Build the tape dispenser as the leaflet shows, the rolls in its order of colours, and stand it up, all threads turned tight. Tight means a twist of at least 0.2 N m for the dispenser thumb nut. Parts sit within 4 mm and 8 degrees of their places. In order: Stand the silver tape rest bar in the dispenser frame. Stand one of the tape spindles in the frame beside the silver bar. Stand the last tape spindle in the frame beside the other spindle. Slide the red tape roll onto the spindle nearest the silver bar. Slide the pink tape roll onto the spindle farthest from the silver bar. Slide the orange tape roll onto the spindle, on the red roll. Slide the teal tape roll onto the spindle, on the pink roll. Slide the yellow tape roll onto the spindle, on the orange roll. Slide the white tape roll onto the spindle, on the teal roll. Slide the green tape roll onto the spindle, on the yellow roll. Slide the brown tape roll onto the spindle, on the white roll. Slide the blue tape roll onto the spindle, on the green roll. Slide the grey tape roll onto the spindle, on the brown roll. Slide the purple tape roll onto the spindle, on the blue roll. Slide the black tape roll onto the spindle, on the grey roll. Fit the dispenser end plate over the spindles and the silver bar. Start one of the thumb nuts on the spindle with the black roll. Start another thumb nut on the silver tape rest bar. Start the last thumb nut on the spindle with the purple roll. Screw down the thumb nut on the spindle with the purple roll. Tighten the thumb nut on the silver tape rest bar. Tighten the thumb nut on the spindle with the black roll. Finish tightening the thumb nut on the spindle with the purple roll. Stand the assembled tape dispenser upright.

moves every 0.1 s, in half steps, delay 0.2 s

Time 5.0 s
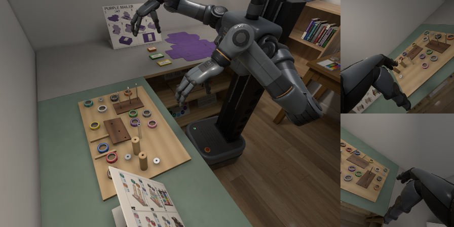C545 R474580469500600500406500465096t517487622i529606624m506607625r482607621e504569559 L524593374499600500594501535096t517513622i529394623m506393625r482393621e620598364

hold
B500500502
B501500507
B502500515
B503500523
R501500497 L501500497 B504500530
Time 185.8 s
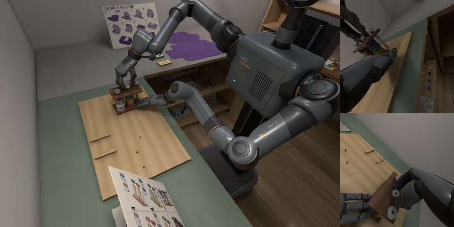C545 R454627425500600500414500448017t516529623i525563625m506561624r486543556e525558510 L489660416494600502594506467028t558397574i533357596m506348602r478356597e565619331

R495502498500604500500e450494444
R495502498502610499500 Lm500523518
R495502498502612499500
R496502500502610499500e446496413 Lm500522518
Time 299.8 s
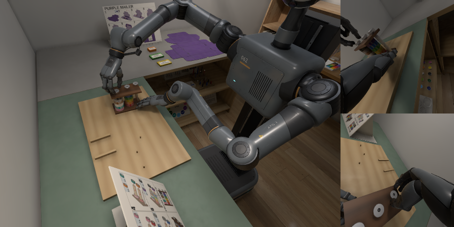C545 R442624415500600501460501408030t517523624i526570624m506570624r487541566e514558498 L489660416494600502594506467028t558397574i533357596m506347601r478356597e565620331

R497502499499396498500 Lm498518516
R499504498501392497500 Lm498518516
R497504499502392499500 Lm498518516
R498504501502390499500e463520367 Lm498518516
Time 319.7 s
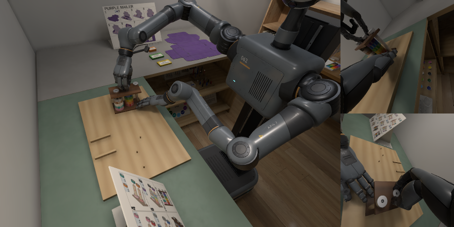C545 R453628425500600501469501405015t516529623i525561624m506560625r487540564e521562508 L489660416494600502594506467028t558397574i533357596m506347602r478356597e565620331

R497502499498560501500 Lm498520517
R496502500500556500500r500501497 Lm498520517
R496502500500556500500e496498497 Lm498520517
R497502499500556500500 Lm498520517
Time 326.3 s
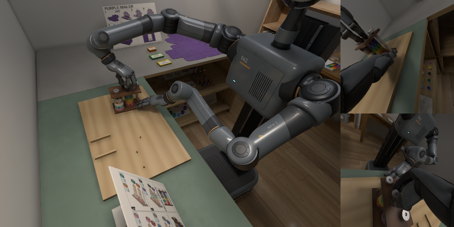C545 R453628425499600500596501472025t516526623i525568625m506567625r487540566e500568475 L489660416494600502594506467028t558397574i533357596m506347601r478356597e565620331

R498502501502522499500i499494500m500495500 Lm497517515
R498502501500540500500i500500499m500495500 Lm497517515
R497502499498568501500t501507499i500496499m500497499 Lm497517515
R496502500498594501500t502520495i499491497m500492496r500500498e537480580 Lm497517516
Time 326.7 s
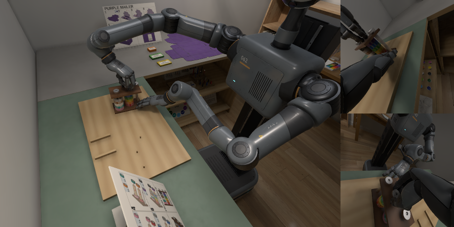C545 R453628425499600501593501463020t517526624i525563625m506562625r487540566e501568477 L489660416494600502594506467028t558397574i533357596m506347601r478356597e565620331

R496504502500606500500t503530489i499485495m500487493r500500497 Lm497517516
R496502502500606500500t504531487i499483493m500486492 Lm497517516
R498502501497600499500t504531487i498482493m500485492r500500497e556474573 Lm497518516
R498502501496592502500t505530488r500500497 Lm497518516
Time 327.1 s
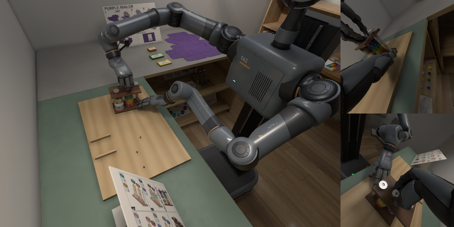C545 R453628425499600502553502415016t516529623i525562625m506560625r487540565e508565492 L489660416494600502594506467028t558397574i533357596m506347601r478356597e565620331

R498502501498582501500m500485493 Lm497518516
R496502500498570501500r500500497 Lm497518515
R496502500500564500500 Lm497518515
R498502501500558500500 Lm497517515
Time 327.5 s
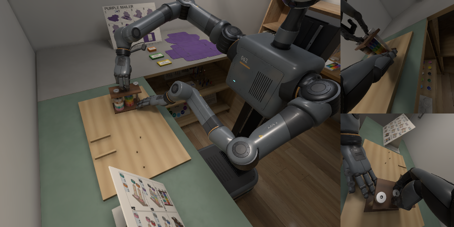C545 R453628425500600501486501401015t515529623i525562624m506560624r487540561e519560505 L489660416494600502594506467028t558397574i533357596m506347602r478356597e565620331

R497502499498556501500t505531488r500501498 Lm497518516
R497502499498556501500 Lm498519516
R497502499500556500500 Lm497519516
R497502499500556500500t506531488r500501499 Lm498519517
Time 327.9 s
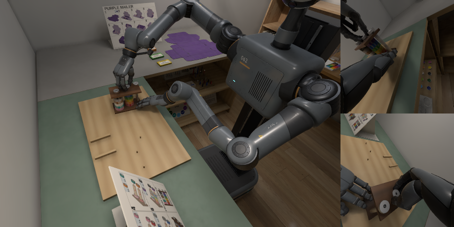C545 R453628425500600501444501417015t516529623i525561624m506560624r487541559e524559510 L489660416494600502594506467028t558397574i533357596m506347601r478356597e565620331

R497502499500556500500 Lm497518516
R497502499500556500500 Lm497518516
R497502499500556500500e488494488 Lm497519517
R497502499500554500500 Lm497519517
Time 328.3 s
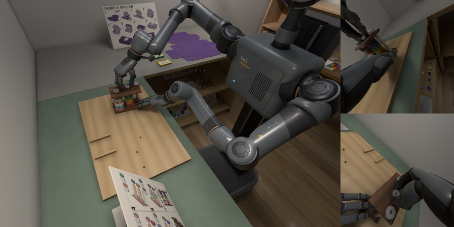C545 R453627425500600501415500447015t516529623i525561624m506560624r487542557e525560510 L489660416494600502594506467028t558397574i533357596m506347601r478356597e565620331

R497502499500556500500 Lm497519517
R497502499500556500500 Lm497518516
R497502499500556500500 Lm497518516
R497502499502556499500 Lm497518516
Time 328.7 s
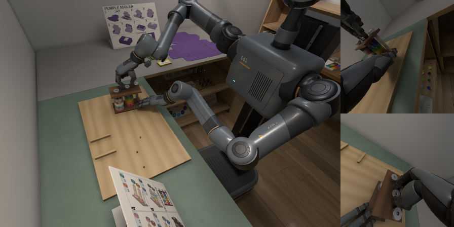C545 R453627425500600500401500487015t516529623i525561624m506560624r487542557e521560507 L489660416494600502594506467028t558397574i533357596m506347602r478356597e565620331

R497502499502554499500 Lm497518516
R497502499500554500500 Lm497518516
R496502502499556498500 Lm497518516
R496502502501556497500 Lm497518516
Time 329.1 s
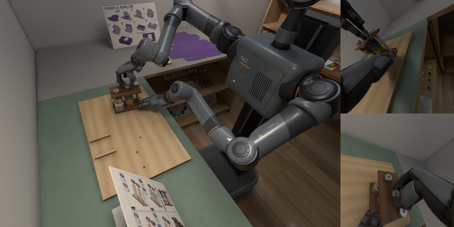C545 R453627425499600500404499529015t515529623i525561624m506560624r487542557e514560500 L489660416494600502594506467028t558397574i533357596m506347601r478356597e565620331

R497502499502556499500t508531488r500501499e472498453 Lm497517516
R497502499502554499500 Lm497517516
R498502501500540500500 Lm497517516
R498502501500526500500 Lm497518516
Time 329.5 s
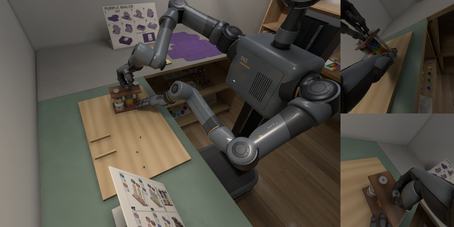C545 R452627425499600500424500565015t514529623i525561624m506560624r486543557e508561491 L489660416494600502594506467028t558397574i533357596m506347601r478356597e565620331

R498502501499520498500t510532487i499484494 Lm497517516
R498502501500494500500 Lm497517516
Lm497517516
Lm497516515
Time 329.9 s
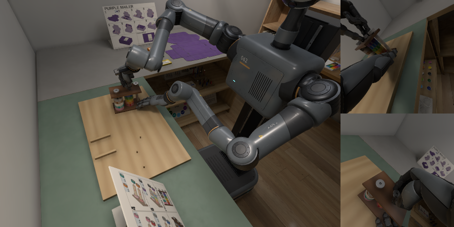C545 R452627425500600500442500581015t514529623i525561624m506560625r486543556e506561486 L489660416494600502594506467028t558397574i533357596m506347602r478356597e565620331

Lm497516515
Lm497516515
R496502502500506500500 Lm497516515
R496502502501516497500 Lm497516514
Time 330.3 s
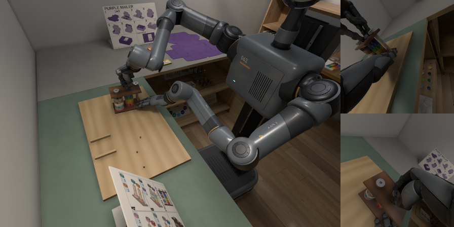C545 R452627425499600500436499577015t515529623i525561624m506560625r486543556e506561487 L489660416494600502594506467028t558397574i533357596m506347602r478356597e565620331

R496502500501526497500 Lm497516514
R496502500499528498500 Lm497516514
R498502501500528500500 Lm497517515
R498502501502530499500t511532487m500484492 Lm497517515
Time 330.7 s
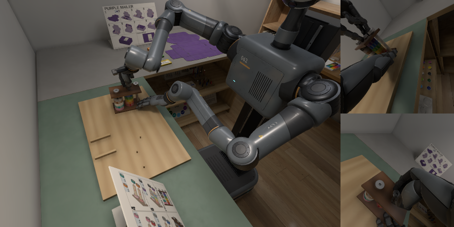C545 R452627425500600500447500585015t515529623i525560624m506561625r486543556e505562485 L489660416494600502594506467028t558397574i533357596m506347601r478356597e565620331

R498502501502524499500 Lm497517515
R498502501500512500500 Lm497517515
Lm497517515
Lm497517516
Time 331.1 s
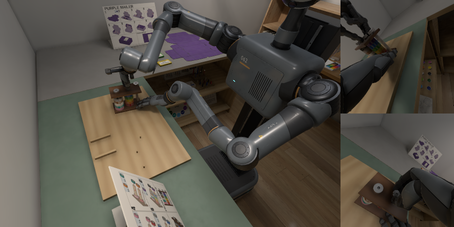C545 R452627425500600501462499593015t515529623i525560624m506561625r486543556e503563481 L489660416494600502594506467028t558397574i533357596m506347601r478356597e565620331

Lm497517516
Lm497517516
Lm497517516
Rt506519494i499491497m500491496 L503514496m497517515
R498500501t501502500i500499500m500499500 L503498496m497517515
R498498501t500499500i500501500m500501500 L510482493496498487500m497517515
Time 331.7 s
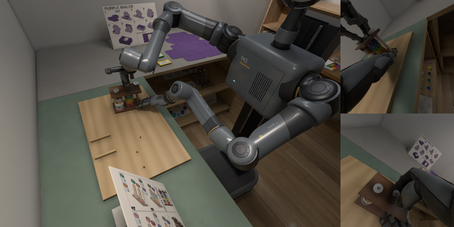C545 R452627425500600500462500593015t516529623i525560624m506561625r486543556e503563481 L489660416494600502594506467028t558397574i533357596m506347602r478356597e565620331

Rt500499500i500502500m500501500 L525474488496494488500m497515513
R499492498t501499500i500502500m500502500 L547470477498490492500m497513510
R499484498t501499500i500503500m500503500 L569466464499488494500m497508506
R499478498t501495499i501508500m500510499r500499503 L578458446499484494500m499493495
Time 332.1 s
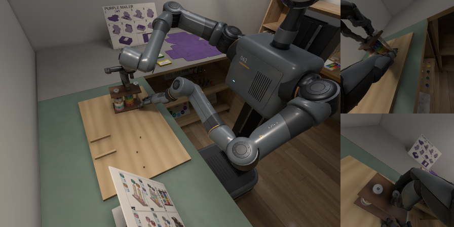C545 R452627425500600500463500593021t515525624i525562625m506562625r486543556e503563481 L493655414498600500595502470021t558397574i533357596m506361614r478356597e564618330

R502472499t501495500i501508500r500497506e504484500 L571450427498482496500m500487490e540490440
R502470499t501497500m500506500r500498507 L556446414498484496500m500487489
R500468500t501500500r500498506 L540442404500484496500m500492492
R500474500497494499500r500500505e509478505 L529442401498482496500m500493493
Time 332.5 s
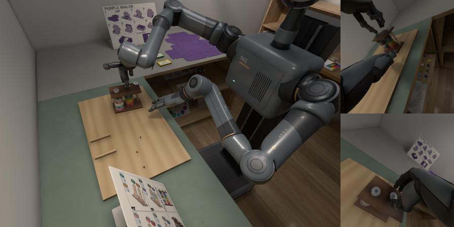C545 R452622425500600500463500593033t516521623i526570625m506571624r487541560e504561481 L509645401500600500598500481024t558396574i533357596m506355610r478356597e572619319

R501482497494484496500r500500503e513474513 L521440398498482496500
R501488497490470494500r500500502e516484528 L516440398498482496500
R502492495484456490500 L516440396498482496500
R501496493480446487500 L515442395498482496500
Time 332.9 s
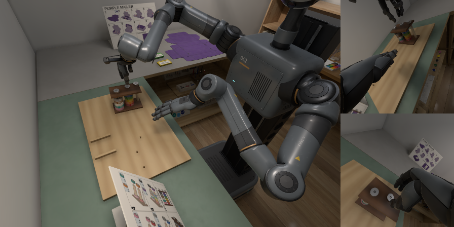C545 R452617425502600497455503589034t517522623i526571625m506572625r487540566e506556482 L515633380501600501600499494028t558396574i533357596m506347602r478356597e583615306

R500496491480442483500 L515442395499484498500
R498496487484440481500 L515444395499484498500
R499498485486440480500 L516446394499482498500
R500500487488442479500 L518450397498482496500
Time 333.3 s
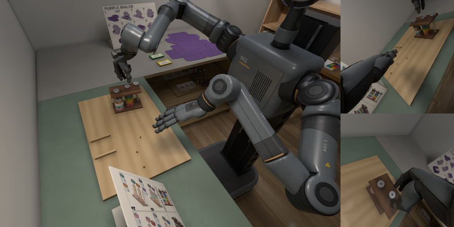C545 R452616422516598488425521563033t517522623i526571625m506572625r487540567e510556491 L518620357502600501600498507028t558396574i533357596m506347602r478356597e596608296

R500500487489442478500 L518454406498484496500
R499502485493440477500 L517462422499486498500e546472484
R500504482497440475500 L514474442499490498500
R500504482498440474500 L508484462499494498500
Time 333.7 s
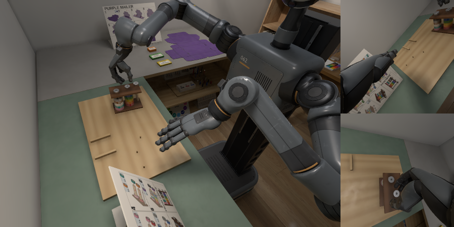C545 R453615419537592492410538522033t517522623i526571625m506572625r487540567e511557494 L522609336504600502598496519028t558396574i533357596m506347602r478356597e608602290

R500504482501440475500 L503494483
R500506482505442478500
R502506481506440477500
R505506482511440477500e476506434
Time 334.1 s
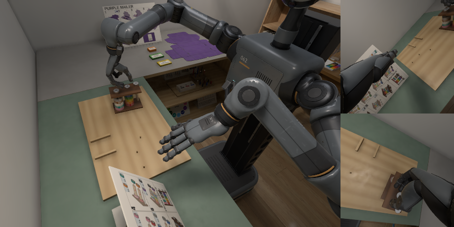C545 R454616416554583513419555482033t517522623i526571625m506572625r487540567e507559487 L523606329504600502597495523028t558396574i533357596m506347602r478356597e614599289

R505508479512440479500e481498429
R505508479515440481500
R506508481518440482500
R507510483519440484500
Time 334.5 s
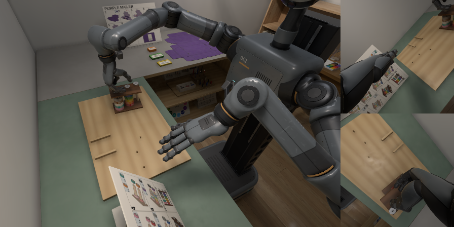C545 R455617413554571545444570455033t517522623i526571625m506572625r487540567e501561473 L523606329504600501597495523028t558396574i533357596m506347602r478356597e613599289

R507512483521440488500
R510514484522440489500
R510514484523442493500e500504451
R511516486524442495500
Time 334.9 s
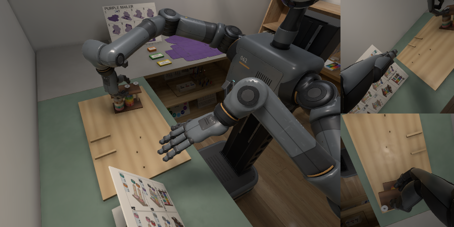C545 R455619410534557575476582449033t517522623i526571625m506572625r487540567e499564458 L523606329504600501597495523028t558396574i533357596m506347602r478356597e613599289

R511518486525440497500
R511524490524440499500
R512528492524442504500
R511530495522448505500
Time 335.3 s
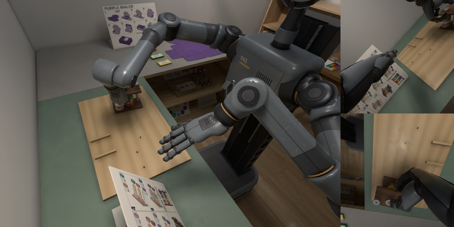C545 R456623408497540592501592460033t517522623i526571625m506572625r487540567e499565449 L523606329504600501597495523028t558396574i533357596m506347602r478356597e613599289

R509526496515460504500e501498497
R505522497510474502500
R501516502
R501512502501498502500
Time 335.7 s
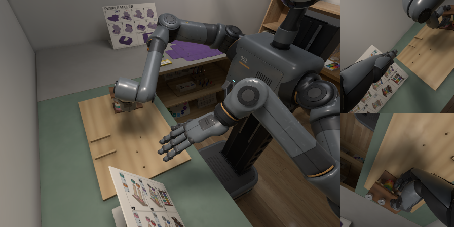C545 R457628406464527589509596475033t517522623i526571625m506572625r487540567e499566448 L523606329504600501597495523028t558396574i533357596m506347602r478356597e613599289

hold
hold
R500500500
hold
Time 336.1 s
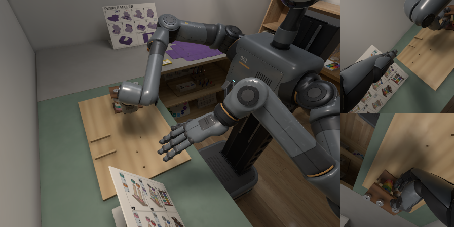C545 R457630406461525589509597477033t517522623i526571625m506572625r487540567e499567447 L523606329504600501597495523028t558396574i533357596m506347602r478356597e613599289

hold
hold
R502498499
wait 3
R491506527t500504500i500495500m500495500
R484512548499502498500
